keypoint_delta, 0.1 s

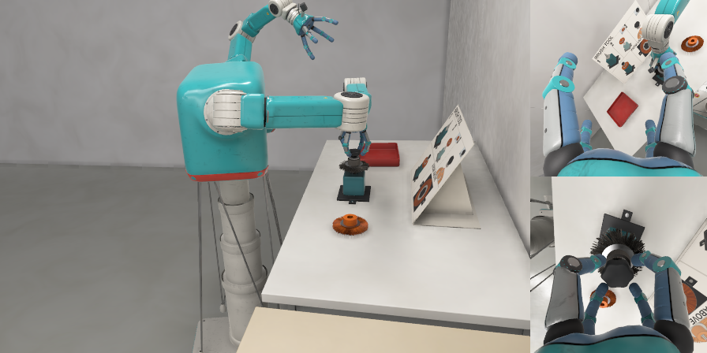R 263 544 1482, -1 100 1, 73 1 -68, 50, tips 0 -31 123, 32 0 123, 0 32 123, -31 0 123. L 193 198 1707, 67 59 -45, -49 -11 -86, 126, tips 0 73 123, 73 0 123, 0 -73 123, -73 0 123. Base. Camera 709, -3 38 92, 100 8 0

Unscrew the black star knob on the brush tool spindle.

R500501500529499514469499486t500501500i501500500m500499500r501500500 L500500500
